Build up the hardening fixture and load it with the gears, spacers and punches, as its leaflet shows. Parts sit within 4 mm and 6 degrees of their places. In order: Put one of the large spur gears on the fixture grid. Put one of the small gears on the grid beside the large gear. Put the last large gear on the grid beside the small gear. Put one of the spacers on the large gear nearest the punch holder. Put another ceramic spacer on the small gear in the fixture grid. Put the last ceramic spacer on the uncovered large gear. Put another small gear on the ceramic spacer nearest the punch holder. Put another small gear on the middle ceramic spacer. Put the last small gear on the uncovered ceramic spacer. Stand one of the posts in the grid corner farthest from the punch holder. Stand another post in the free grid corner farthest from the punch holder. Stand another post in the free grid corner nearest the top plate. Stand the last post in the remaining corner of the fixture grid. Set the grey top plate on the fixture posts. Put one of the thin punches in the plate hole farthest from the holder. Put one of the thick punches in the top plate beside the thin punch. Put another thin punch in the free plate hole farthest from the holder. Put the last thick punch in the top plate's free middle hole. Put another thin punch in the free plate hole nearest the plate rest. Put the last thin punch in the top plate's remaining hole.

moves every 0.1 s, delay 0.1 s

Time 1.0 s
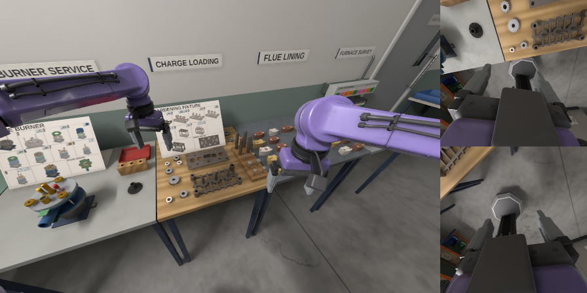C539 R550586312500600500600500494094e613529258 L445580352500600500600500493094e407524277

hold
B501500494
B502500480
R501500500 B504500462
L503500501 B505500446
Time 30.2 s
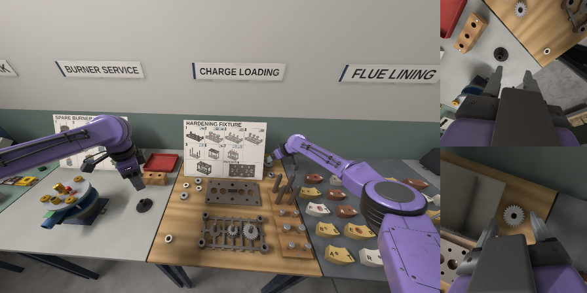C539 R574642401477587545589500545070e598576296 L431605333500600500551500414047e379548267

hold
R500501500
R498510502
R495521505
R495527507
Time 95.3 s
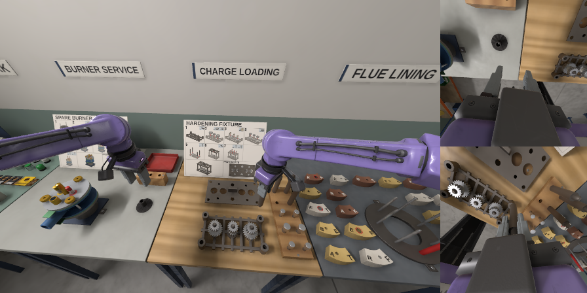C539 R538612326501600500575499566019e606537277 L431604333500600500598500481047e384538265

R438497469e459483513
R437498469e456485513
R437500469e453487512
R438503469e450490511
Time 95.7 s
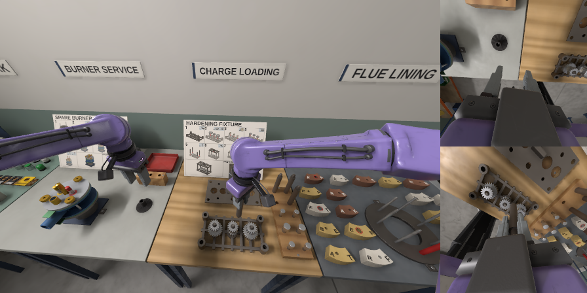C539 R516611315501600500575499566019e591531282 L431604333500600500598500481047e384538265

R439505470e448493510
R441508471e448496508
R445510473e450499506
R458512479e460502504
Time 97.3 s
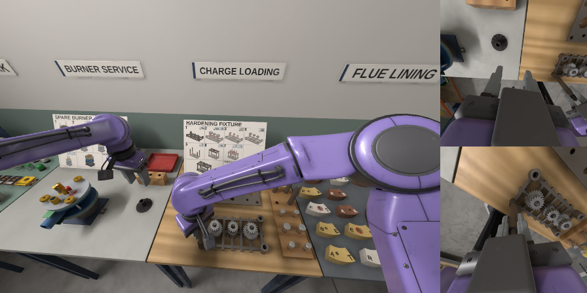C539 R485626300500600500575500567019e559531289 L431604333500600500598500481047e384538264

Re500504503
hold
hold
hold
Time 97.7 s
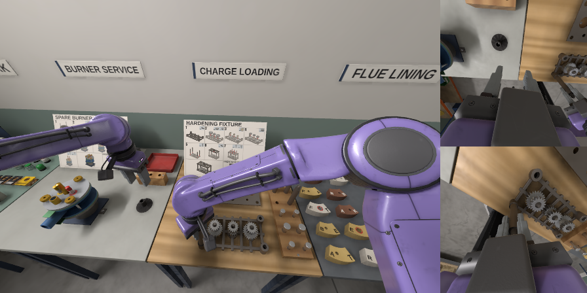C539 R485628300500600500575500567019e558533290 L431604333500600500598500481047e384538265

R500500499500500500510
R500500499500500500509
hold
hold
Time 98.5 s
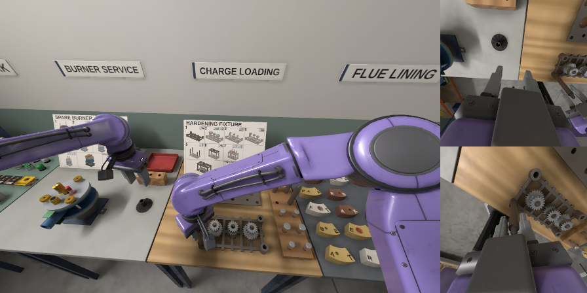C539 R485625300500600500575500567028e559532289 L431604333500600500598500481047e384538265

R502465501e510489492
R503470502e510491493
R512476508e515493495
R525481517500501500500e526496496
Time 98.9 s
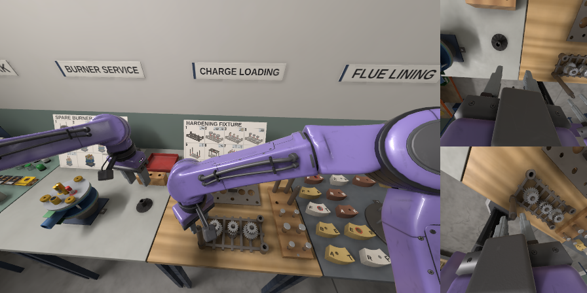C539 R486613301500600500575500567028e563528286 L431604333500600500598500481047e384539265

R540485526e537500497
R551489532500502499500e543503496
R556492536500503499500e545506495
R557495537500503499500e543508495
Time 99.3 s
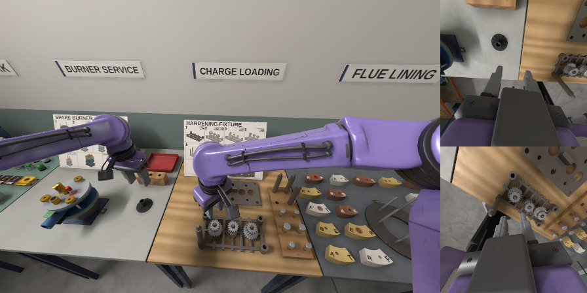C539 R500608310500600500576500565028e574527285 L431604333500600500598500481047e384539265

R557496537500503500500e541510494
R557497537500503500500e538511493
R558499538500503499505e535513493
R558500538500503499500e531514494
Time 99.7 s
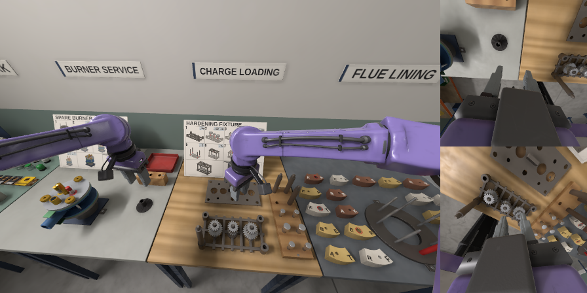C539 R520606323499600500578500562028e590531283 L431605333500600500598500481047e384539265

R558501538500503499500e528515495
R557502537500503499500e525515495
R557504537500503499500e521516496
R557505538500503499500e518517498
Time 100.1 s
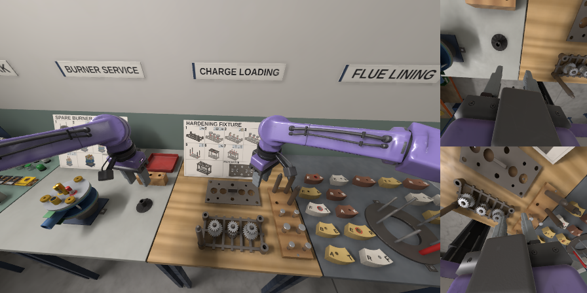C539 R541607337500600500580500560033e600536281 L431605333500600500598500481047e384539265

R556507537500503500500
R553509535
R544511529501502499500
R531511521
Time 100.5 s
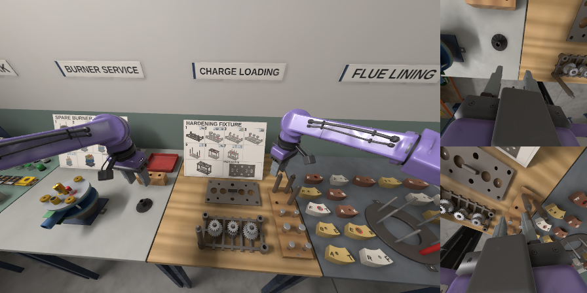C539 R560609350499600499582501557033e606542281 L431604333500600500598500481047e384539265

R517509512
R507506505
hold
R500502500
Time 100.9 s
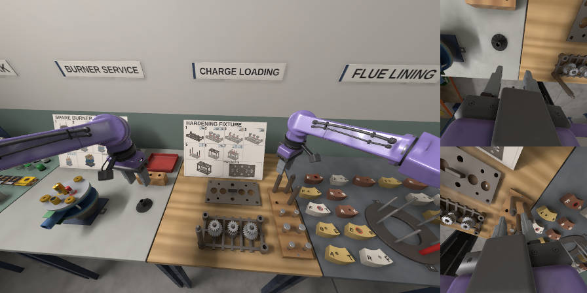C539 R567612354500600500583500556033e607545281 L431604333500600500598500481047e384539265

hold
hold
hold
R499510500500500501500
R499521500
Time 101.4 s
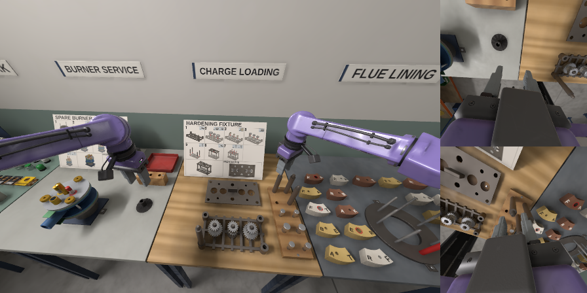C539 R567613354501600500583499556033e607545282 L431604333500600500598500481047e384539265

R499533500e503515506
R500538500e503517507
R500535500e502516506
R500527500500500500500
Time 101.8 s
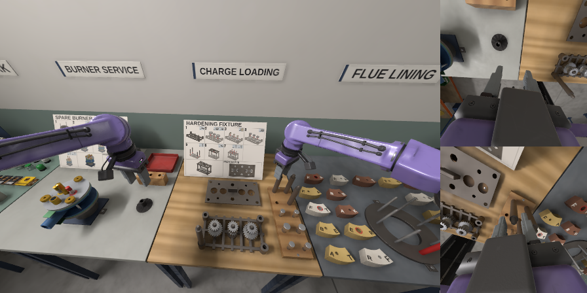C539 R566622354500600500583500556033e608549283 L431604333500600500598500481047e384539265

R500516500
R500508500
R500504500
hold
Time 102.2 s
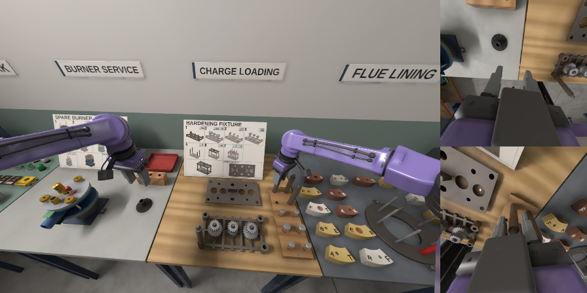C539 R566629354500600500583500556033e608552285 L431604333500600500598500481047e384538265

hold
R500499500500500500467
hold
hold
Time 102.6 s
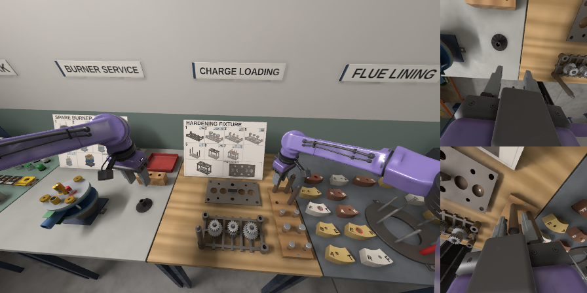C539 R566630354500600500583500556028e608552285 L431604333500600500598500481047e384538265

hold
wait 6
R500488499
R499478499
R495473498
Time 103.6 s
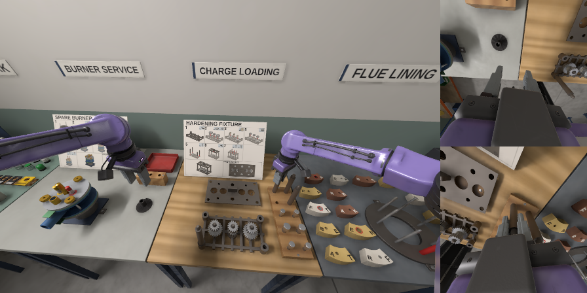C539 R566629354500600500583500556019e608552284 L431604333500600500598500481047e384538265

R488474495
R473478490e493488500
R458479485e487486503
R446483480e482485506
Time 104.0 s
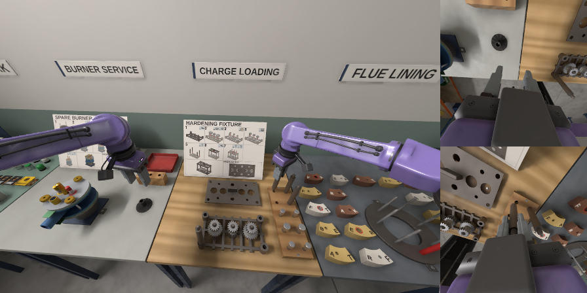C539 R562620353500600500583500556019e606547283 L431604333500600500598500481047e384538265

R441486478e477484507
R439489477e472484509
R439491477e469485509
R438492477e467487510
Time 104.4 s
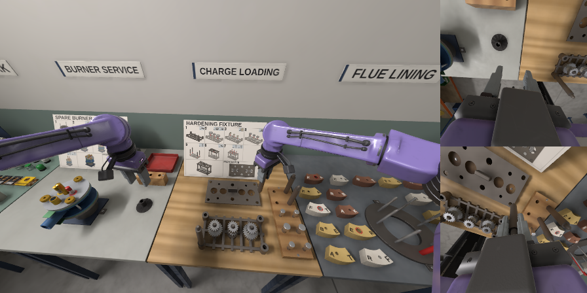C539 R542616345500600500583500556019e599542286 L431605333500600500598500481047e384539265

R438493477
R438494477
R438496477e459491508
R438498477e457494508
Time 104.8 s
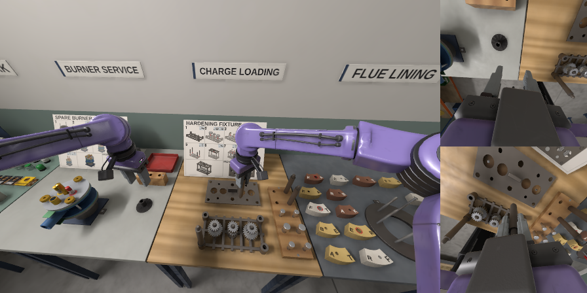C539 R520613337500600500583500556019e586537289 L431604333500600500598500481047e384538265

R439500477e456497507
R442503479e456499506
R447506480e458501504
R460507485e468503503
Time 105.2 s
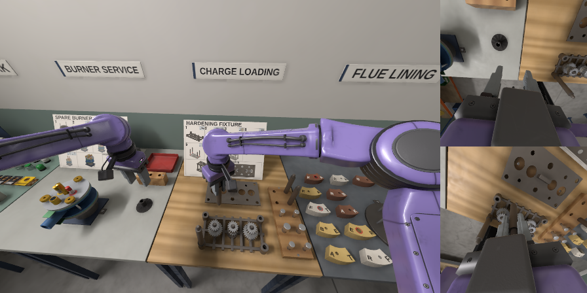C539 R498614329500600499583500556019e570535292 L431604333500600500598500481047e384538265

R475507491
R489506496
R497504499
R500502500
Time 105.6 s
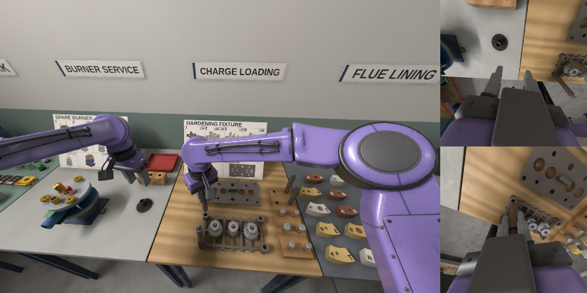C539 R487616325500600500583500556019e561537293 L432605333500600500598500481047e384539265

hold
hold
hold
hold
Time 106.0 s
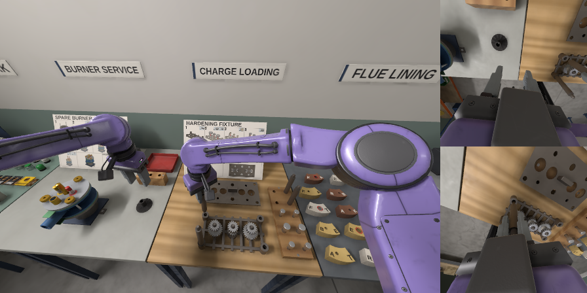C539 R487617325500600500583500556019e560537293 L431604333500600500598500481047e384539265

hold
hold
hold
R501499499
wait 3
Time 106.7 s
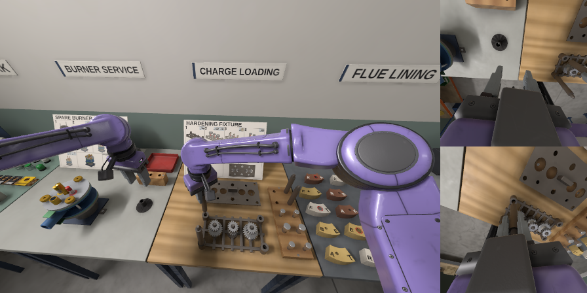C539 R487617325500600500583500556019e561537293 L431604333500600500598500481047e384539265

R500499500
hold
R500505500
R500515500
R501522500
R500523500
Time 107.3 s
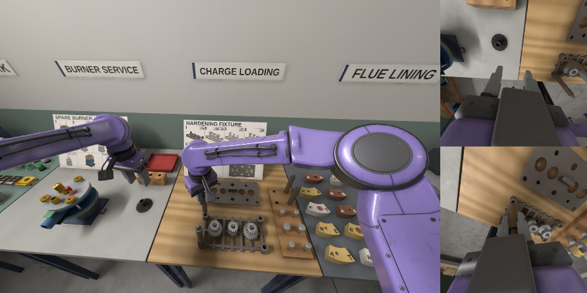C539 R487621325500600500583500556019e560538294 L431604333500600500598500481047e384539265

R500518500e498509505
R500513499e499508504
R500507499
hold
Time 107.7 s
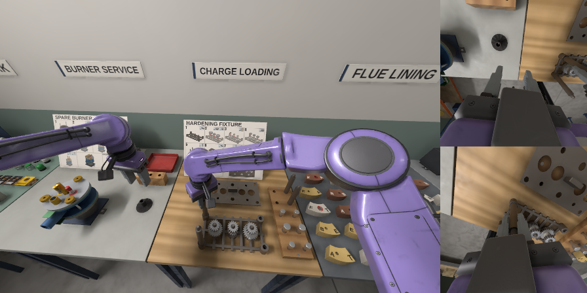C539 R487627325500600500583500556019e559541295 L431604333500600500598500481047e384538265

hold
hold
R500500500501500500510
R500500500501500500509
hold
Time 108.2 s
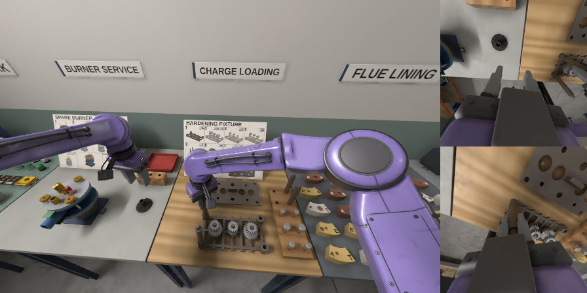C539 R487628325500600500583500556029e559541295 L431604333500600500598500481047e384538265

hold
R501498500
R501489500
R500478500
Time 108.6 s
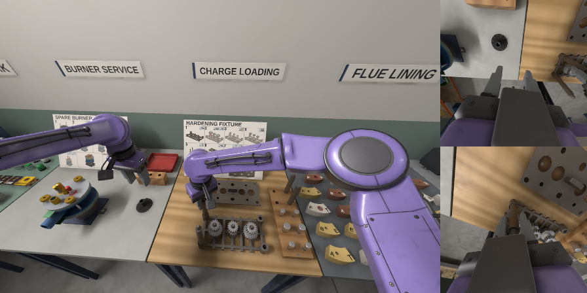C539 R487627325500600500583500556028e559541295 L431604333500600500598500481047e384538265

R500469499
R500465499e505488493
R502467500
R506472501
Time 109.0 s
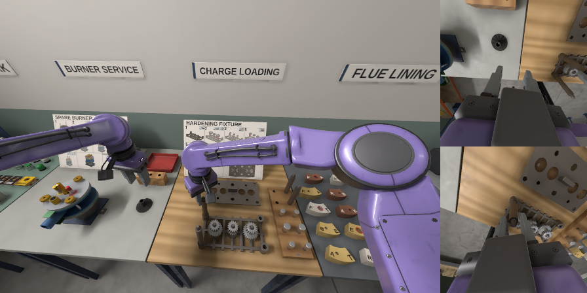C539 R487618325500600501583500556028e560537293 L431604333500600500598500481047e384538265

R520479503
R536483505
R551486508e544493492
R561489509e550497491
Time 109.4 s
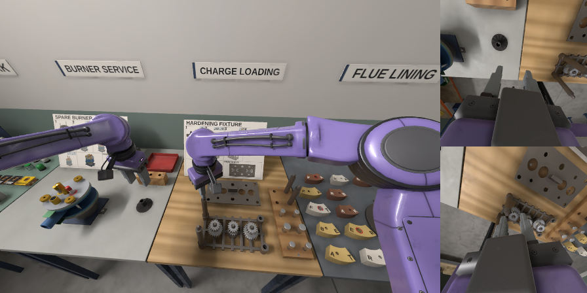C539 R493609326500600501583500556028e567533290 L432604333500600500598500481047e384538265

R565493509e553500488
R566495509e551502485
R566497509e549505484
R566498510499500499505e547508482
